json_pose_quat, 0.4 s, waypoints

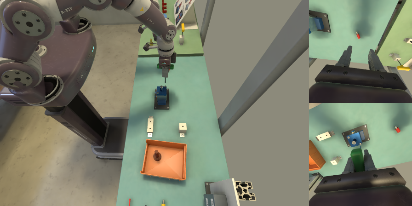R 484 37 1058, 0 0 -100, 12 99 0, 24. L 463 258 1048, 18 3 -98, 1 100 3, 50. Base. Camera 479 -482 1602, -7 53 -85, 100 4 -6
{"right": {"position": [0.484, 0.037, 1.058], "rotation": [0.000, 0.062, 0.998, -0.002], "gripper": 0.024}, "left": {"position": [0.463, 0.258, 1.048], "rotation": [0.093, 0.006, 0.996, 0.016], "gripper": 0.050}, "base": [0.000, 0.000, 0.000]}

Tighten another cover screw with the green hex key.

{"right": {"position": [0.483, 0.037, 1.054], "rotation": [0.000, -0.351, 0.936, -0.002], "gripper": 0.000}, "left": {"position": [0.462, 0.258, 1.048], "rotation": [0.090, 0.005, 0.996, 0.015]}, "base": [-0.001, 0.000, 0.000]}
